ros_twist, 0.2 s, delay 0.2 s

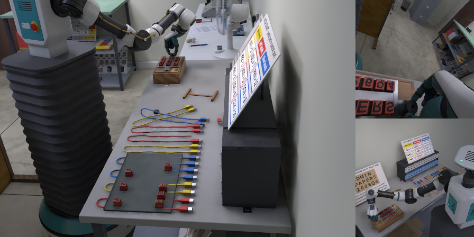R 523 -311 928, 0 1 -100, 9 100 1, 12, tips 15 28 124, 15 66 126, 6 43 74, -9 40 66, -21 39 59. Base. Camera -1095 -1349 1570, 74 47 -48, 51 -86 -7

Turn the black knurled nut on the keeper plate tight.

twist: {linear: {x: 0.002, y: -0.001, z: 0.000}, angular: {x: -0.02, y: 0.01, z: -1.13}}
gripper: {position: 0.000}
thumb: {thumb_x: 0.004, thumb_y: 0.031, thumb_z: -0.011}
index: {index_x: 0.010, index_y: -0.053, index_z: -0.010}
middle: {middle_x: 0.000, middle_y: 0.000, middle_z: -0.013}
ring: {ring_x: -0.002, ring_y: 0.000, ring_z: -0.009}
little: {little_x: -0.001, little_y: 0.000, little_z: -0.010}
cmd_vel: {linear: {x: 0.000, y: 0.000}, angular: {z: 0.00}}
